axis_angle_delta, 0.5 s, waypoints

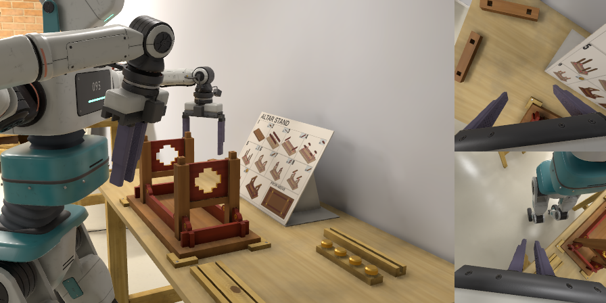R 309 -279 259, -26 8 -96, 29 96 0, 21. L 320 498 138, -1 0 -100, 95 -30 0, 122. Base. Camera 600 -1055 494, -12 97 -22, 99 13 1

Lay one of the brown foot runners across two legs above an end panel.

right position: 0.0 0.0 0.0
left position: 1.4 11.2 -3.0; rotation: 0.00 -0.01 1.00 31.9; gripper: 12.2
base: 0.0 0.0 0.0
